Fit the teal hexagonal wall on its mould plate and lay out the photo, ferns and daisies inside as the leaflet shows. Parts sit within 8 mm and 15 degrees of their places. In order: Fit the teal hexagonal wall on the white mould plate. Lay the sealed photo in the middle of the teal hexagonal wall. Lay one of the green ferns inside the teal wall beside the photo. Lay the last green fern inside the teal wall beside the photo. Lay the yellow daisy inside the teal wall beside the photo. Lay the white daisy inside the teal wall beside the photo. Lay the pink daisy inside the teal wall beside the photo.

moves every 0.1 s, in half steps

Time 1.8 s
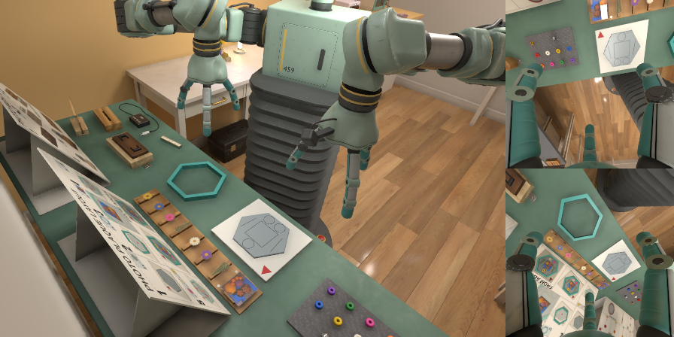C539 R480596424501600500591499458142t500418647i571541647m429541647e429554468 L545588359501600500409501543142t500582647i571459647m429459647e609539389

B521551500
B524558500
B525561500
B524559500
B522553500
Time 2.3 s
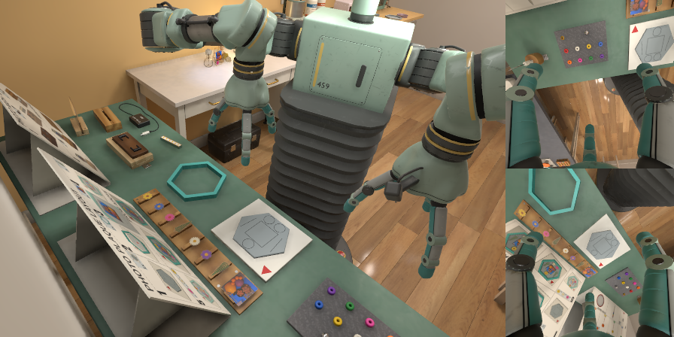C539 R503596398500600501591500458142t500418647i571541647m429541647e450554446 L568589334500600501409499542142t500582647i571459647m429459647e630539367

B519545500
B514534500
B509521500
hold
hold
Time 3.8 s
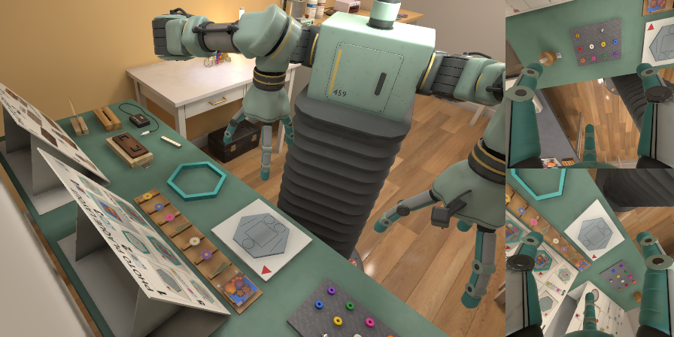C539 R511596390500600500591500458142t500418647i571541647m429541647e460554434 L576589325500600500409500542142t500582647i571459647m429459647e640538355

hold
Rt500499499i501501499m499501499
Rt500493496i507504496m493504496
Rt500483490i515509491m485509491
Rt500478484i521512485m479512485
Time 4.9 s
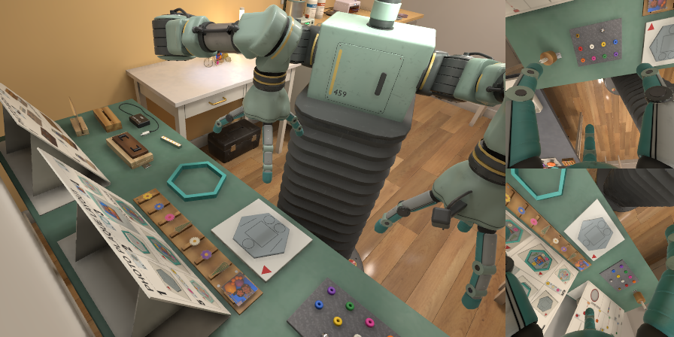C539 R511596390500600500591500458142t500391627i593553631m407553631e460554434 L576589325500600500409500542142t500582647i571459647m429459647e640538355

R468526536500496500500t500512510i489494508m511494508
R441548563500494500500t500512510i493496505m507496505
R421566584500492500500t500505504i496498503m504498503
R409576597500490500500
R403580603500488500500t500506503i489494506m511494506
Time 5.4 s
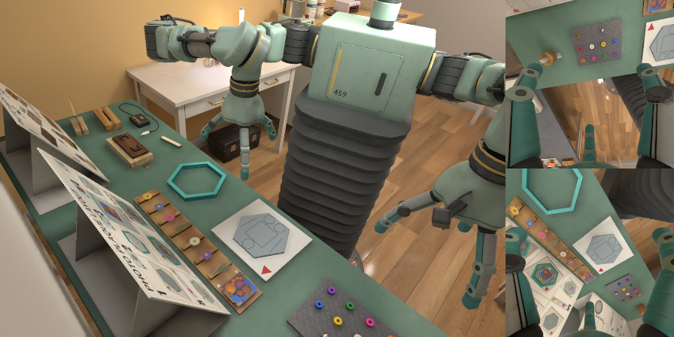C539 R498608403500600500593500462142t500403637i583548637m417548637e451561449 L576589325500600500409500542142t500582647i571459647m429459647e640538355

R403582603500488500500t500502502i498499502m502499502
R405582602500488500500t500508504i490494506m510494506
R406584601500490500500t500499500i503502499m497502499
R410586599500490500500t500498499i504502498m496502498
R417592589501492502500
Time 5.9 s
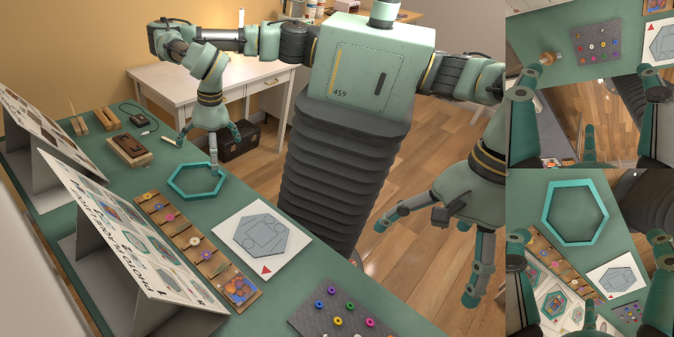C539 R479625424501600500595499470142t500406639i581547640m419547640e443570481 L576589325500600500409500542142t500582647i571459647m429459647e640538355

R429596577501492502500
R448596556499494503500
R467590537
R484562520
hold
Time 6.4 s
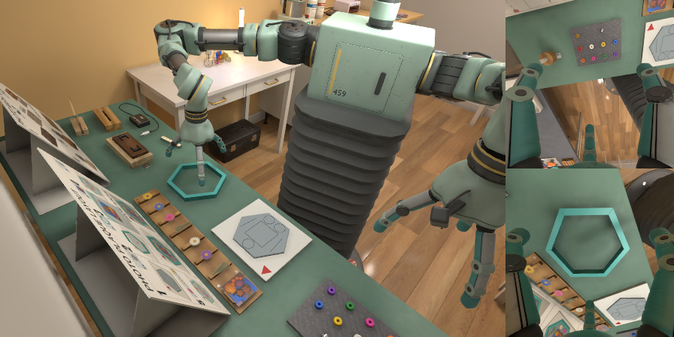C539 R469643433500600500596500473142t500405639i582547639m418547639e444575498 L576589325500600500409500542142t500582647i571459647m429459647e640539355

R501506504500500500500
R503498501
hold
hold
R502516499500498500500t500502501i498499501m502499501
R501536497
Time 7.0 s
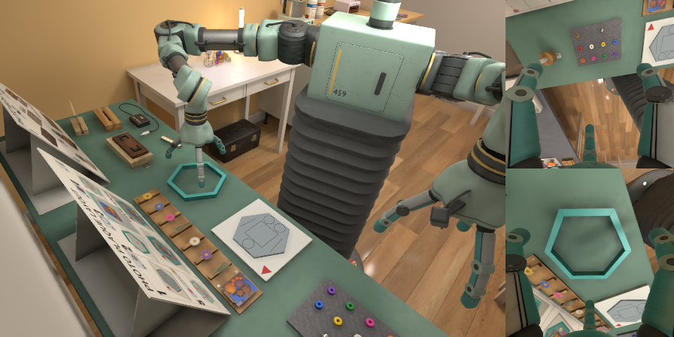C539 R469645433500600500596500473142t500406639i581547639m419547639e444576499 L576589325500600500409500542142t500582647i571459647m429459647e640538355

R498554497
R498560497
R500558500
R503550501
R503532501
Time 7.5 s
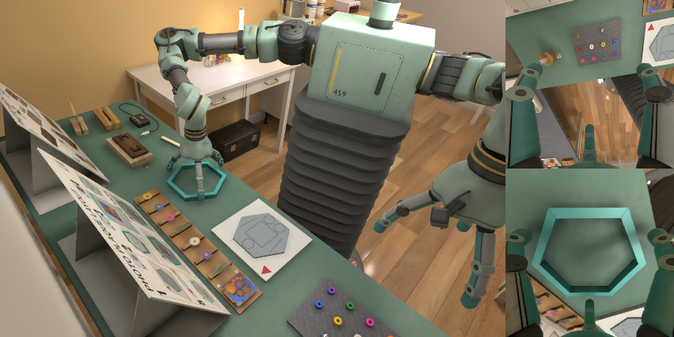C539 R469657433500600500597500474142t500407640i581546640m419546640e444580497 L576589325500600500409500542142t500582647i571459647m429459647e640539355

hold
hold
R503498501
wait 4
R504494502
hold
hold
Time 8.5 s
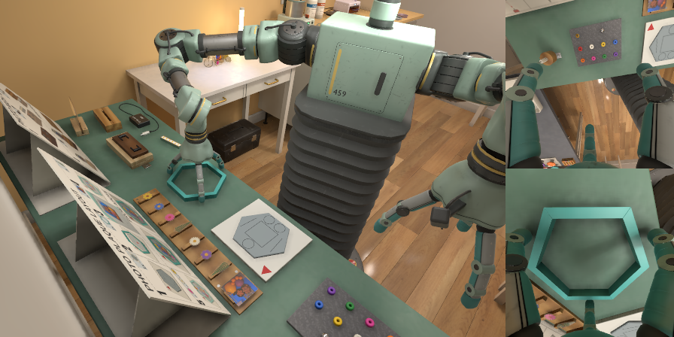C539 R469658433500600500597500474142t500407640i581546640m419546640e444581496 L576589325500600500409500542142t500582647i571459647m429459647e640538355

hold
hold
Rt500507505i493496505m507496505
Rt500511507i490494507m510495507
Rt500511506i490495506m510495506
Rt500502500i500501500m500499500
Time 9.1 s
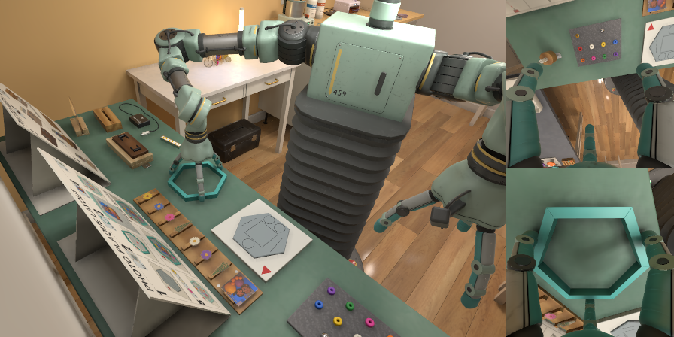C539 R469658433500600500597500474142t500415645i574543645m425544644e444581496 L576589325500600500409500542142t500582647i571459647m429459647e640538355

Ri496498502m505496502
Rt500505501i489493504m511493504
Rt500508503i486491505m515491506
Rt500509503
R503486501m513493505
R503468501i488494504
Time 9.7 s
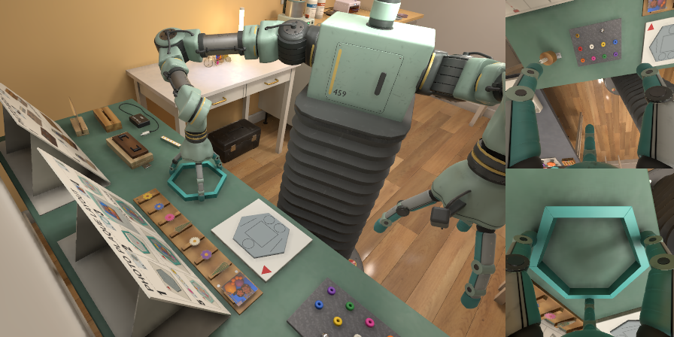C539 R469657433500600500597500474142t500414644i573542645m426542644e444581496 L576589325500600500409500542142t500582647i571459647m429459647e640539355

R512452492
R526448478e495484467
R549458455e496498433
R574474431
R593486412
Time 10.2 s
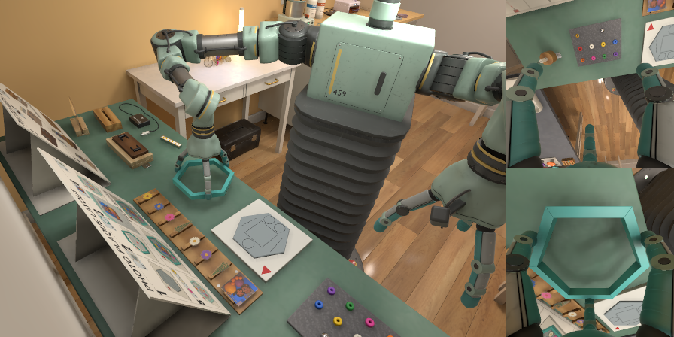C539 R477650425500600500597500474142t500414644i573542644m426542644e443580489 L576589325500600500409500542142t500582647i571459647m429459647e640539355

R605494401
R609496396
R610496398
R610496398
R610496398
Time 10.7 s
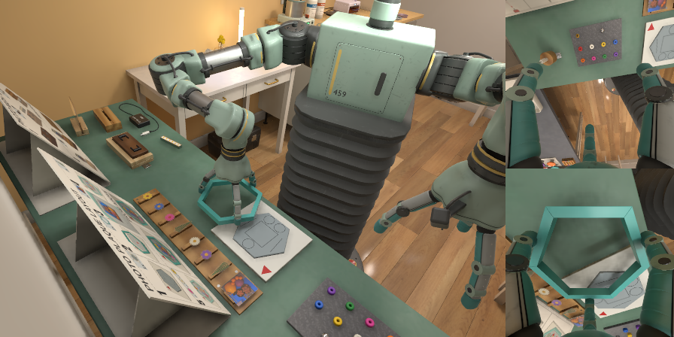C539 R498649403500600500597500474142t500414644i573542644m426542644e449586458 L576589325500600500409500542142t500582647i571459647m429459647e640538355

R607496397
R605496398
R592498412
R574504434
R547506459t500509504i488493505m511493505
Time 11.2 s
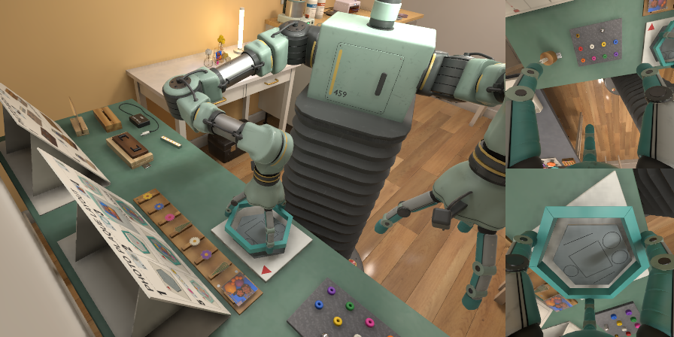C539 R517650385500600501597500474142t500414644i573542644m426542644e464589433 L577589325500600500409500542142t500582647i571459647m429459647e640538355

hold
hold
R501498502
hold
hold
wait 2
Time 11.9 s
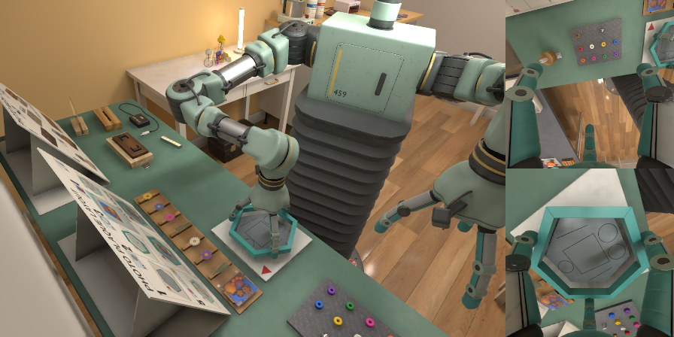C539 R519651383500600500597500474142t500414644i573542645m426542645e466590430 L576589325500600500409500542142t500582647i571459647m429459647e640538355

R499498503
R498498504
hold
hold
hold
R499506503500498500500
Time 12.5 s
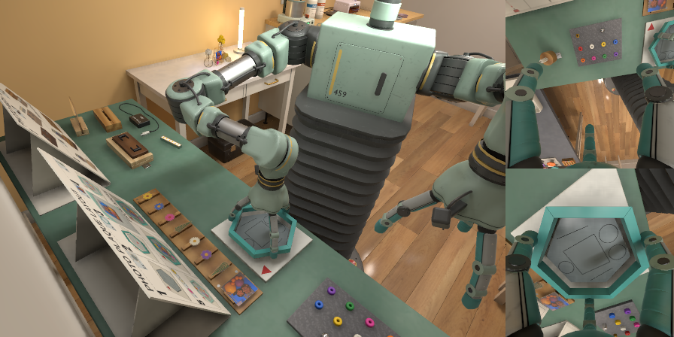C539 R518651383500600500597500474142t500414644i573542645m426542645e466590430 L576589325500600500409500542142t500582647i571459647m429459647e640538355

R497514502
R497520502
R497518502
R498514501t500510503i489492504m511494504
R499512503
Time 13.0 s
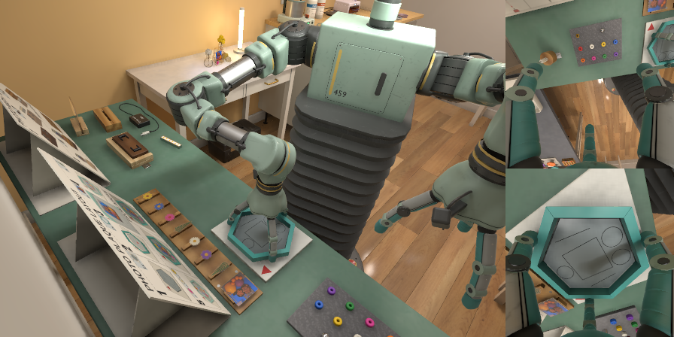C539 R518654383500600500597500475142t500414644i573542645m426542645e466592431 L576589325500600500409500542142t500582647i571459647m429459647e640538355

hold
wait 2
R501500502500498500500t500507503i491494504m508495504
Rt500502501i497498501m503498501
Rt500499500i501500500m499500500
Rt500498499i502501500m499501499
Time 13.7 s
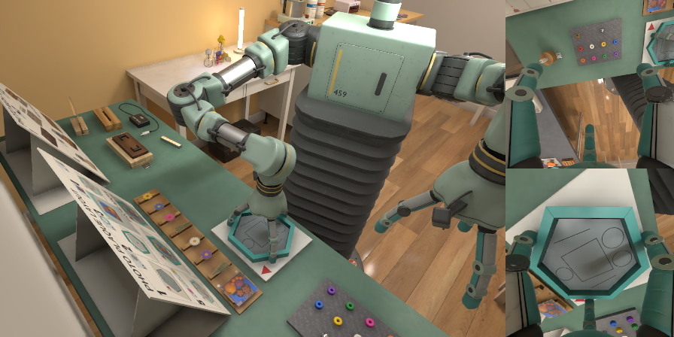C539 R518655383500600500597500475142t500412643i575543644m424543644e466593431 L576589325500600500409500542142t500582647i571459647m429459647e640538355

Rt500497498i503501499m498502498
Rt500496497i503502498m497502497
Ri505503496m495503496
Rt500498499i503502497m497502498
R499492503i501501499m500500501
R499474503
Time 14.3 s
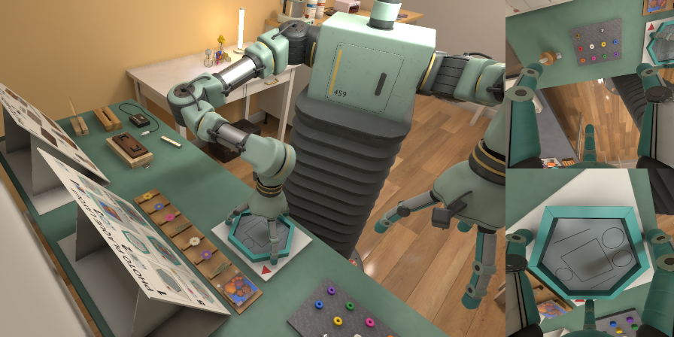C539 R518656383500600500597500475142t500408641i579546641m420546640e467593431 L576589325500600500409500542142t500582647i571459647m429459647e640538355

R499452498500498500500t500501501
R496444483500482500500
R491448465500466500500t500505503i497498502m504498503
R487466451500452500500t500512505i490494506m511494505
R484480443500446500500m512494504
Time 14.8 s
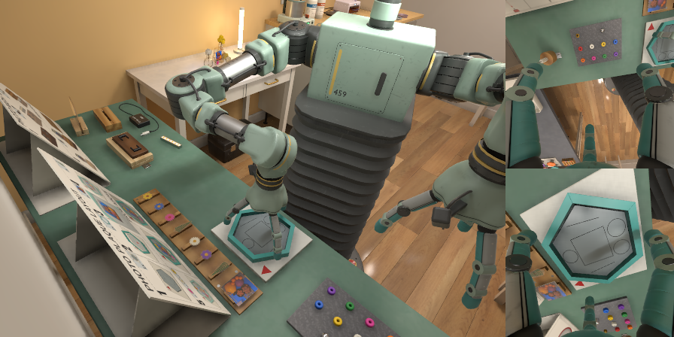C539 R517647379500600500599500490142t500414644i576544643m425543644e467586428 L576589325500600500409500542142t500582647i571459647m429459647e640538355

R483492442500442500500t500508503i491495504m510494503
R484496441498442501500t500504501i491495501m510494501
R484496441498442501500t500503500i489494500m511494500
R483496442498444501500t500505500i490494500m510494500
R483494442498442501500t500510500i490494500m509495500
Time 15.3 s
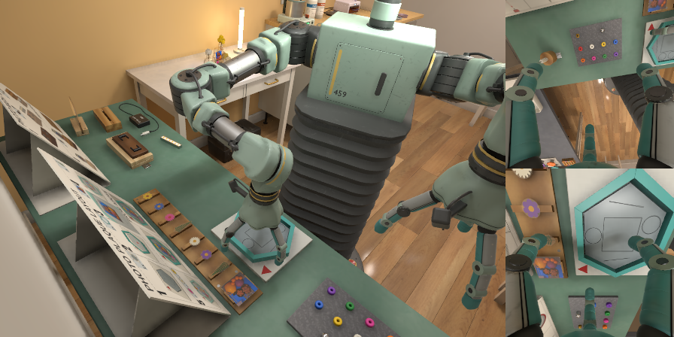C539 R513646366500600500595500530124t500425647i559534647m443533647e471580422 L576589325500600500409500542142t500582647i571459647m429459647e640538355

R484496443500442500500t500510500i490494500m510494500
R485494442500442500500t500509500i490494500m510494500
R483496442500444500500t500508500i490494500m510494500
R483496442497444499500t500508500i490494500m510494500
R484496443497444499500t500509500i490494500m504498500
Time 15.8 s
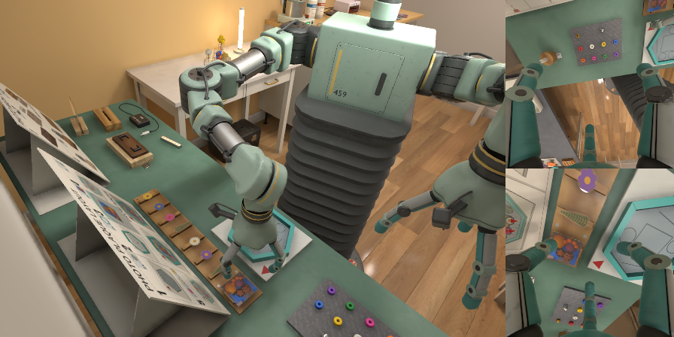C539 R510646354500600501576499565091t500440647i544525647m458524647e477576416 L577589325500600500409500542142t500582647i571459647m429459647e640538355

R485496445497444499500t500509500i496498500m504498500
R485496450498448501500t500510500i496498500m503498500
R489496466498464501500t500509500
Rt500499500i497498500m503498500
R498496497500494500500t500503500i492496499m507496499
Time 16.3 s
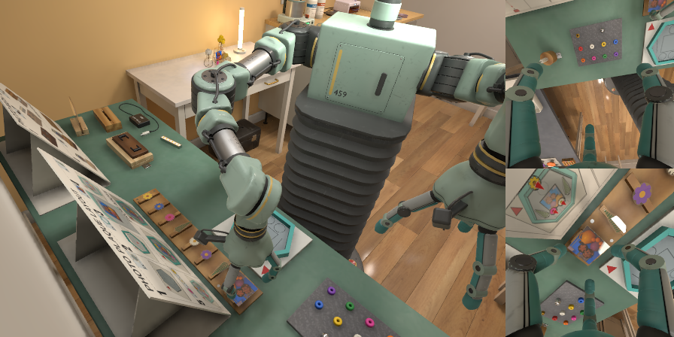C539 R507646344500600500552500586074t500452647i538522647m462522647e484575411 L577589325500600500409500542142t500582647i571459647m429459647e640538355

Rt500502500i498499500m502499500
Rt500508499i494497499m506497499
Rt500504499i504502500m497502500
Rt500502500m496502500
R501506504
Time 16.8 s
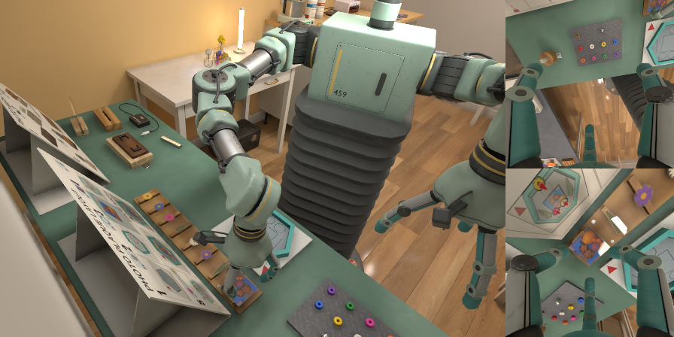C539 R507646344500600500551500586067t500457646i536521646m465520646e484575411 L577589325500600500409500542142t500582647i571459647m429459647e640538355

R499520506500498500500
R498534504500496500500
R496540505
R498536504498496501500
R498528504
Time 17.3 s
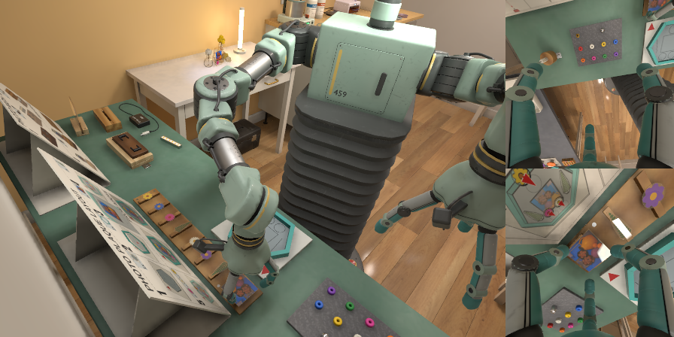C539 R507651344500600500550499587070t500457647i538522646m463521646e485579411 L577589325500600500409500542142t500582647i571459647m429459647e640538355

R499516503
hold
hold
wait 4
R499498506
hold
